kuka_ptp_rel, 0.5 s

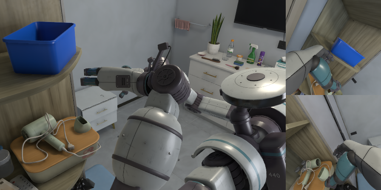R joints 101 15 -44 115 -133 79 -81, 677 211 239, 1 86 -52, 100 0 3, 98, tips 21 -2 153, 30 117 155, 6 117 154. L joints 89 92 12 136 -104 96 -55, 445 420 462, 88 -34 -35, -38 -92 -8, 87, tips 21 -4 153, 30 -112 155, 6 -112 154. Torso joints 386. Camera -127 819 781, 62 -61 -49, -69 -72 3

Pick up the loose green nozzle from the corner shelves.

R: PTP_REL {A1 11.44, A2 -3.89, A3 -17.18, A4 -9.71, A5 -0.23, A6 -2.07, A7 7.26}
R: GRIP(98.4)
L: PTP_REL {A1 0.14, A2 -0.49, A3 -0.21, A4 0.06, A5 -0.31, A6 0.34, A7 -0.13}
L: GRIP(87.7)
SET_torso({t1 0.9})
